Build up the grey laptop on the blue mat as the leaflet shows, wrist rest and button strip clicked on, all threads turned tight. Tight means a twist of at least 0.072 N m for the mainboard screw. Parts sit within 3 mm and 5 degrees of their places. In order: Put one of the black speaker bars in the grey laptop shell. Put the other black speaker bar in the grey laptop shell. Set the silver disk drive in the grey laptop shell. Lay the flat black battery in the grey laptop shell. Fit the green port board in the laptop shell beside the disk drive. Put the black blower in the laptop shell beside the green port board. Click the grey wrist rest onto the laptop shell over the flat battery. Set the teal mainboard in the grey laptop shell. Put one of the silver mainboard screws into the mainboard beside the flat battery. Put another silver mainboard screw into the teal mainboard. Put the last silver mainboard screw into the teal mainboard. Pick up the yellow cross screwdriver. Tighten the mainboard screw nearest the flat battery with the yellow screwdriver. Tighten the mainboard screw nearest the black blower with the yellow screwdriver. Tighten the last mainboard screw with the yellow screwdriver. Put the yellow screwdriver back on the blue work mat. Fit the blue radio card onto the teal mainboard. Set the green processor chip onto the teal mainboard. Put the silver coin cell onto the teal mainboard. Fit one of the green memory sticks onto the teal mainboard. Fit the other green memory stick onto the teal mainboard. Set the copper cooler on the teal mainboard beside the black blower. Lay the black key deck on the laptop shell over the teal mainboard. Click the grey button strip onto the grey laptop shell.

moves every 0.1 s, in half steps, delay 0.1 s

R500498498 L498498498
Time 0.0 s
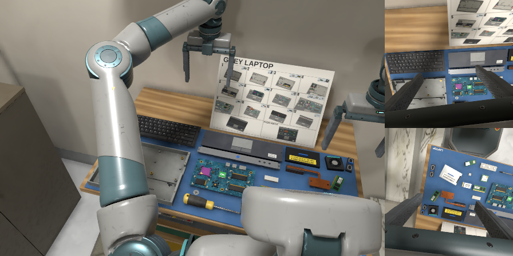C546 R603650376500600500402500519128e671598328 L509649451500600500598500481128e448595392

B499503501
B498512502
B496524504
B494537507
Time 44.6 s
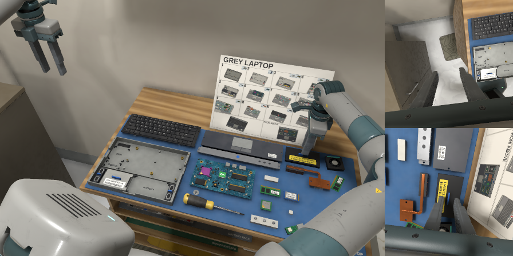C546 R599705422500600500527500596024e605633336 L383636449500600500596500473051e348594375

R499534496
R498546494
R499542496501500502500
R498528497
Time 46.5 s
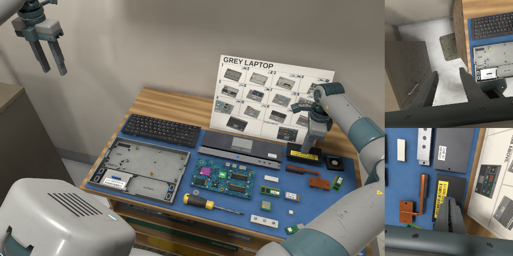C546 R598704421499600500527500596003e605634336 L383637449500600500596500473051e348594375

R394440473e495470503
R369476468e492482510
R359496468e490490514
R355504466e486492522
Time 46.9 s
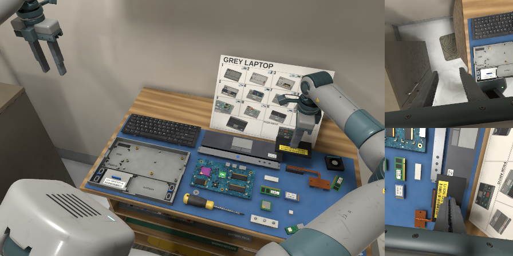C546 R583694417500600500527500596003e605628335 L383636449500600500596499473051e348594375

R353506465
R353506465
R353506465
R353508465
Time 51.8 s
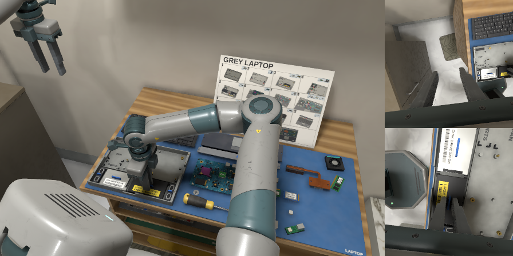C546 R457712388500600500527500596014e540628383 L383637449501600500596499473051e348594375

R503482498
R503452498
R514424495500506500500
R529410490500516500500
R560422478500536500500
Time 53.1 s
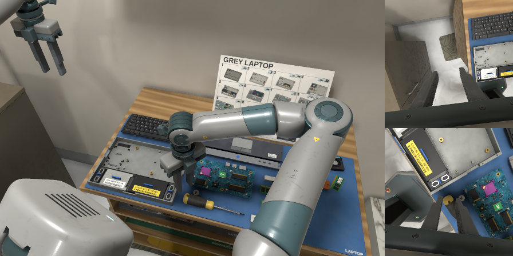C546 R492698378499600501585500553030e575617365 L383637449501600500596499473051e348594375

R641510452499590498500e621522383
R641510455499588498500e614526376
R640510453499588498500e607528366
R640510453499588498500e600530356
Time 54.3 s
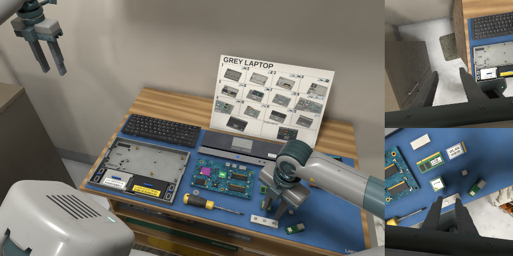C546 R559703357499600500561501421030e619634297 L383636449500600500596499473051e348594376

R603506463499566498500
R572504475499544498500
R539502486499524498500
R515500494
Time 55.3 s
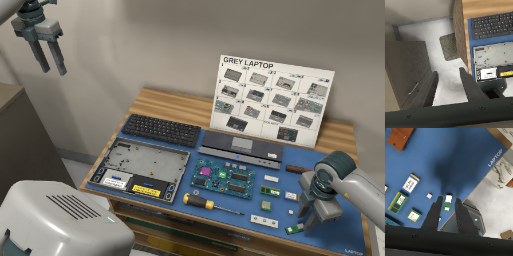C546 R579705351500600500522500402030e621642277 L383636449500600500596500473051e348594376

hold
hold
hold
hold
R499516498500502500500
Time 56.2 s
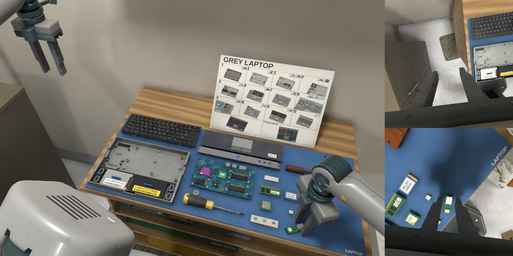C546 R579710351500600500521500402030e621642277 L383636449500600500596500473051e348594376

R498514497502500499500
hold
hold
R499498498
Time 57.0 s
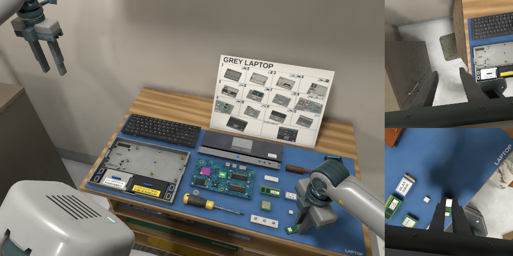C546 R579713351500600500521500402014e621643277 L383636449500600500596500473051e348594376

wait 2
R499466498500500500504
R497432499
R486400505500496500500
R469392511500490500500
R438414523499474498500e498460574
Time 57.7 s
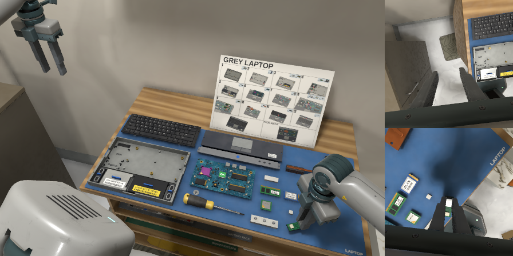C546 R578706351500600500521500402014e621642277 L383636449500600500596500473051e348594376

R407444534499456498500e495446603
R382476544500442500500e486440628
R369494549500436500500e478434641
R362502550501434502500
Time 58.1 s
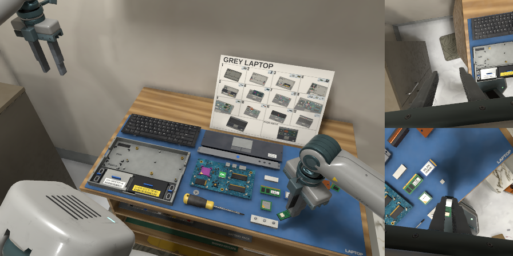C546 R567695356501600500540500408014e620635291 L383636449500600500596500473051e348594376

R359506553501434502500
R358506554499434503500
R358508554499434503500
R358508554499434503500e418462660
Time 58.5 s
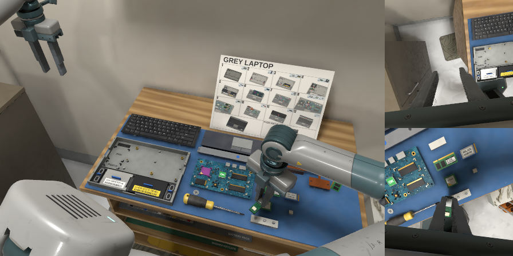C546 R545696364501600500570499428014e614625315 L383636449500600500596500473051e348594376

R358508554501434502500e409466654
R358506554501434502500e400474648
R358506554501434502500e393484641
R358508554501434502500e385488632
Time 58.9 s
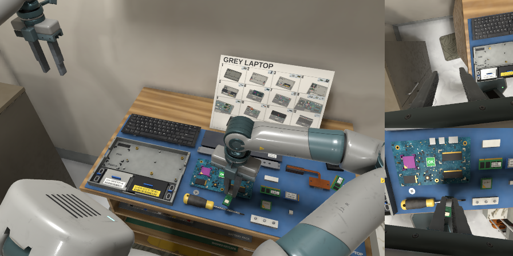C546 R523697373501600500591499458014e600619340 L383637449500600500596500473051e348594375

R358508554501434502500
R358508554501434502500
R359506553501434502500
R359506553501434502500
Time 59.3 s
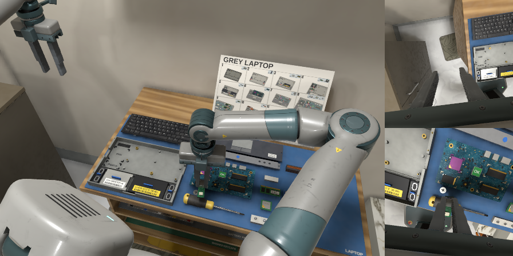C546 R500698382501600500600499493014e581617360 L383637449500600500596500473051e348594375

R360506554501434502500e371510584
R360506554501434502500e365512575
R360508554501434502500e364514567
R362508553501434502500
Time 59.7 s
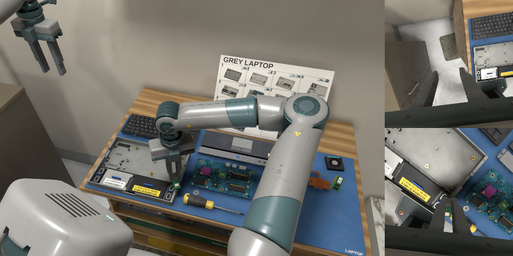C546 R478700390501600499596500529014e560619375 L383637449500600500596499473051e348594375

R362506553502434503500
R362506553502434503500
R363506555502434503500
R361506556501434502500
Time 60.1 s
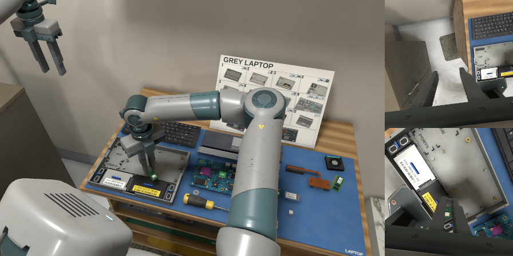C546 R456701399500600499579500561014e538622383 L383637449501600500596499473051e348594375

R363506555503434501500
R365506554503434501500
R371506552503438501500
R391504543501448502500
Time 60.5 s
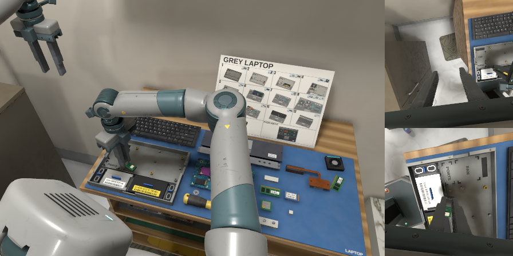C546 R433702407501600499552501586014e515626387 L383637449501600500596499473051e348594375

R419502534501460502500
R453500520504476502500
hold
R495498503
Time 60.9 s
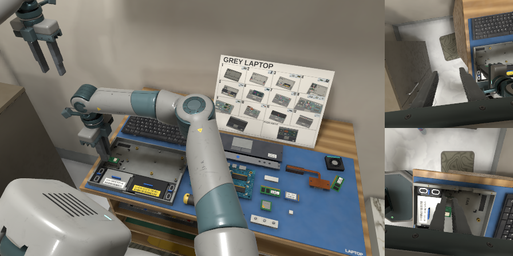C546 R418703413500600499529501596014e498629386 L382637449501600500596499473051e348594375

hold
R502498499500500500500
hold
hold
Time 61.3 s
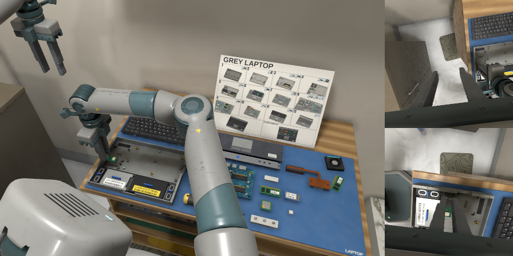C546 R417703414500600500527500596014e497629386 L383637449501600500596499473051e348594375

R503516498
R506534498
R506544498
R504542499500500500500
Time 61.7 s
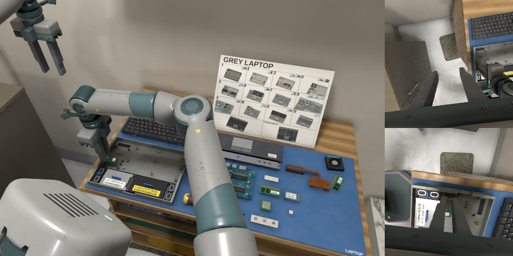C546 R417705414500600500527500596014e497631386 L383637449501600500596499473051e348594375

R503532498
R501524497
R501514497
hold
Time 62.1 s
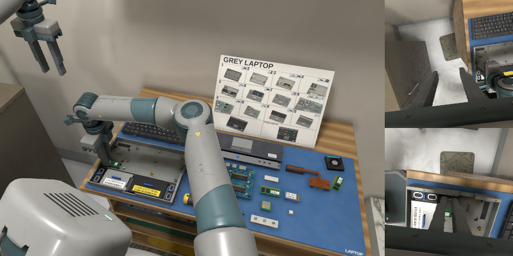C546 R417712414500600500527500596014e497634386 L383637449501600500596499473051e348594375

hold
hold
R503500498500500500510
R503500498500500500506
hold
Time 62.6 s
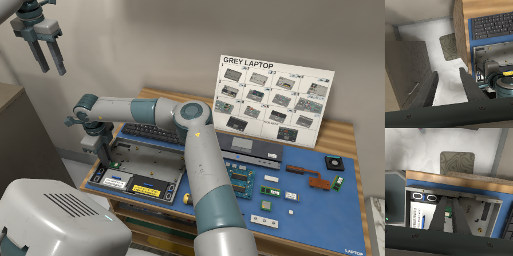C546 R417713414500600500527500596024e497635386 L383637449501600500596499473051e348594375

hold
R501480497
R501448497
R516418499
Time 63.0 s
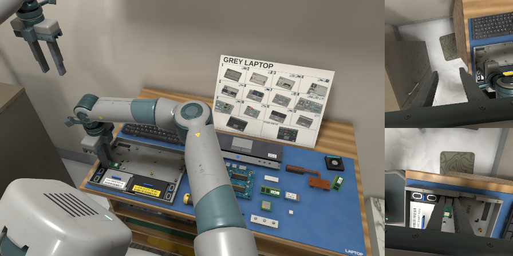C546 R417713414500600500527500596020e497635386 L383637449501600500596499473051e348594375

R545402498500498500500
R583416497
R616446496
R639478494498498501540e628482500
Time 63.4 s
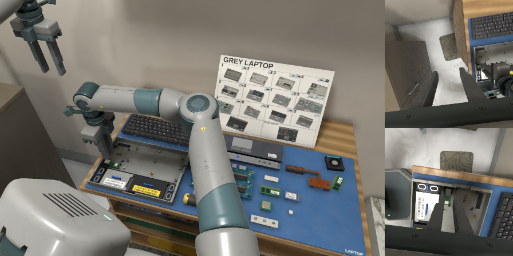C546 R425698414500600500526500596020e508626386 L382637449501600500596499473051e348594375

R649496495497498499540
R652504495497496499540
R652504495499496498515
R654504494
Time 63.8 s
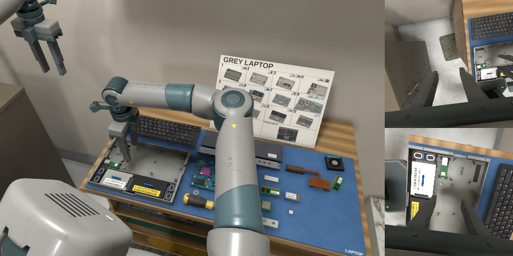C546 R445697414500600500525500597065e525624386 L383637449501600500596499473051e348594375

R654504494500498500500
R654506494500498500500
R654506494
R654506494499496498500e620510449
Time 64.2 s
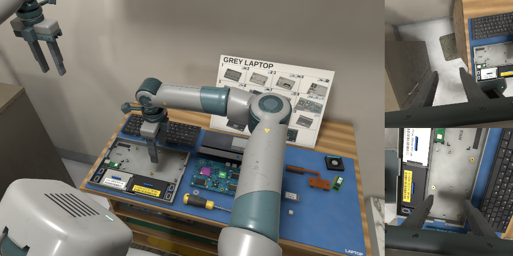C546 R468698414500600500524500597074e547625381 L383637449501600500596499473051e348594375

R652504495e613504445
R652504495499496498500
R652504495
R654506494
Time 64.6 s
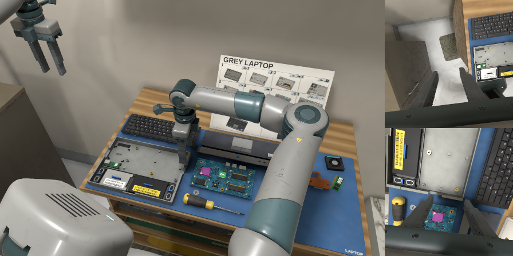C546 R492699414500600500522500598074e567626372 L383637449501600500596499473051e348594375

R654506494500498500500
R654506494500496500500
R652504495
R652504495499496498500e572510429
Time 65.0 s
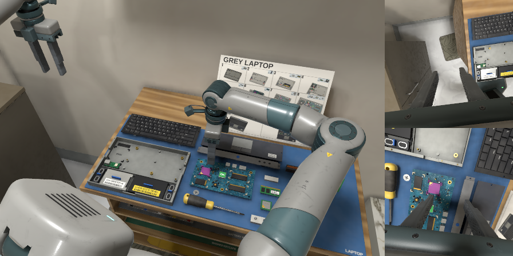C546 R517700414499600500521500598074e584629361 L383637449501600500596499473051e348594375

R650504497e567506428
R650504497
R650504497502498499500
R652504495
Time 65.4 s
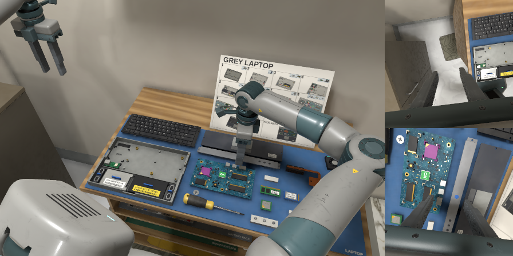C546 R541701414500600499519501598074e596630348 L383637449501600500596499473051e348594375

R652506495502496499500
R651504494499496498500
R651504494e531508450
R649504495e526506456
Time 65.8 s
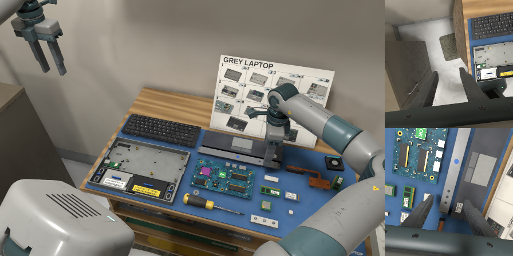C546 R565702414499600500517500599074e604633338 L383636449500600500596499473051e348594375

R650504497502498499500e521506464
R650504497502496499500e517510469
R652504495e513510477
R652504495e507506488
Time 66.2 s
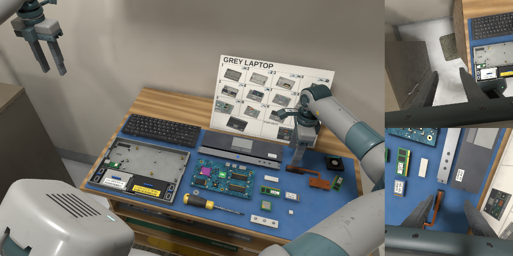C546 R589703413499600499516501599074e608634330 L383636449500600500596499473051e348594375

R652504495501498497500
R642504495501498497500
R629502497
R604500497501498497500
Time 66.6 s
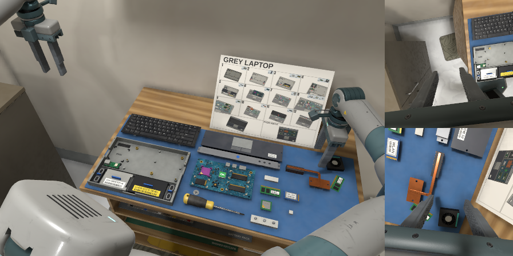C546 R613705413499600499514501599074e609635328 L383637449500600500596500473051e348594375

R575500497
R545498498
R523498499
hold
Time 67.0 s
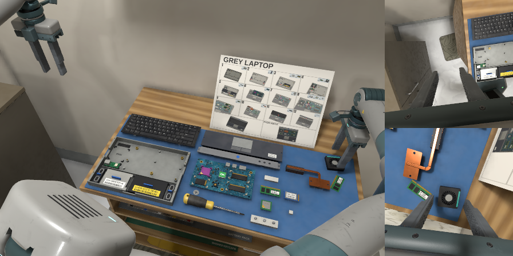C546 R627705413500600499513501599074e608636330 L383636449500600500596500473051e348594375

hold
hold
hold
R496514498
R493528497
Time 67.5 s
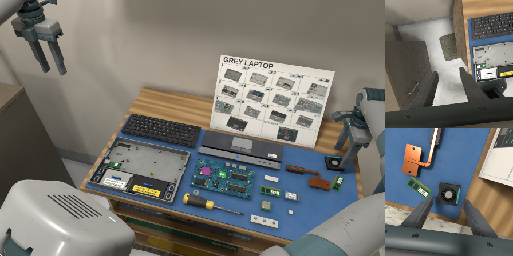C546 R629705413500600500513500599074e608636330 L383636449500600500596500473051e348594375

R495538496
R495536496501498502500
R496532498
R496528498
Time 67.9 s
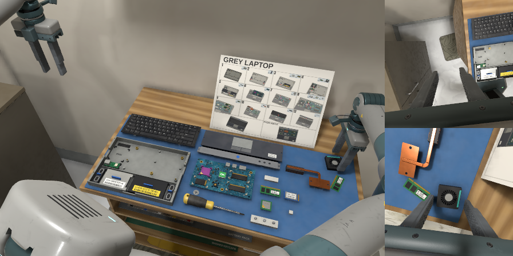C546 R628710413500600499513500599074e609638330 L383636449500600500596500473051e348594375

hold
R498508497
hold
hold
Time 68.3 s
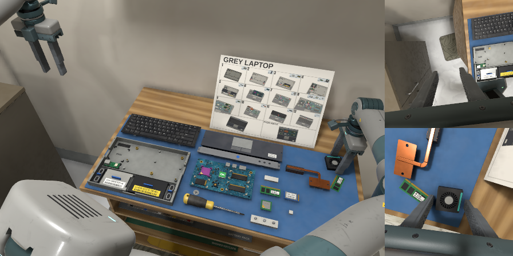C546 R628714413500600500512500599074e609640330 L383636449500600500596500473051e348594375

hold
R497496499502500499476
hold
hold
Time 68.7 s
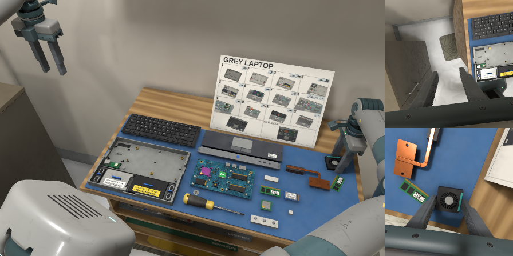C546 R628715413500600500512500599057e609640330 L383636449500600500596500473051e348594375

hold
R498498497
hold
R498498497500500500504
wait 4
R499466498
R496434498
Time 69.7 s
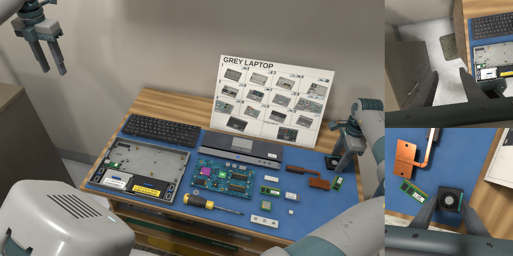C546 R628715413500600500513500599057e609640329 L383636449500600500596500473051e348594375

R483398500
R461386500499502498500
R425408503e495460503
R388442506e495472503
